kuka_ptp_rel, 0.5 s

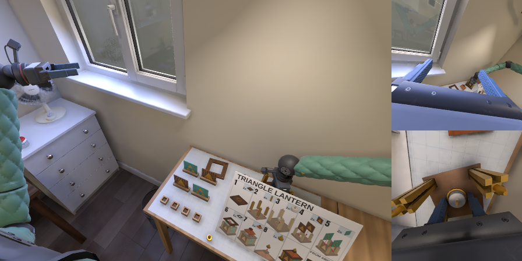R joints 80 38 -122 96 -105 53 -37, 709 -203 36, 0 0 -100, 98 22 0, 49. L joints 5 40 45 115 -72 79 -25, 586 608 608, 70 -71 -7, -69 -70 19, 110. Torso joints 902. Base. Camera 143 29 867, 70 23 -67, 31 -95 0

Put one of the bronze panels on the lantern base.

R: PTP_REL {A1 6.49, A2 3.20, A3 1.73, A4 6.93, A5 4.04, A6 4.79, A7 0.58}
L: PTP_REL {A1 0.08, A2 0.11, A3 0.00, A4 -0.03, A5 0.04, A6 0.00, A7 0.10}
SET_torso({t1 -1.5})
